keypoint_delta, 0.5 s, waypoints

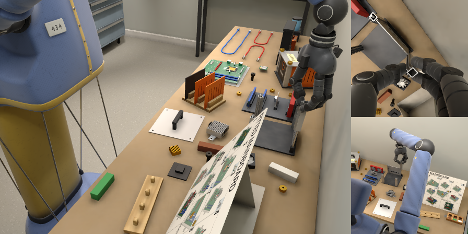R 381 466 745, 2 100 -1, 38 -2 -92, 5, tips 0 -15 176, 15 11 177, -15 13 177. Base. Camera 662, 0 57 82, 100 -1 0

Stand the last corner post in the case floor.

R500557501502499495498500503t500510496i500493497m500493497 B500500500
